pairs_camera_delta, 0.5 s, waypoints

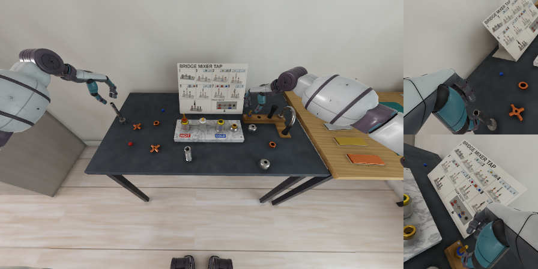R 296 -162 785, 0 62 79, -52 -67 53, 45, tips 21 25 153, 34 91 154, 9 91 154. L -491 -193 705, 0 62 78, -38 72 -58, 34, tips 21 -31 153, 34 -85 155, 9 -85 154. Base. Head 1 52. Camera 1408, 0 -62 -78

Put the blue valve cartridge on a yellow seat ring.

R: position x=+0 y=+40 z=+49 rotation rx=+0.0 ry=+0.2 rz=+0.3 thumb thumb_x=+0 thumb_y=+0 thumb_z=+0 index index_x=+0 index_y=+0 index_z=+0 middle middle_x=+0 middle_y=+0 middle_z=+0 | L: position x=+0 y=+0 z=+0 grip=+1 thumb thumb_x=+0 thumb_y=+0 thumb_z=+0 index index_x=+0 index_y=+1 index_z=+0 middle middle_x=+0 middle_y=+1 middle_z=+0 | base forward=+0 left=+0 turn_left=+0.0
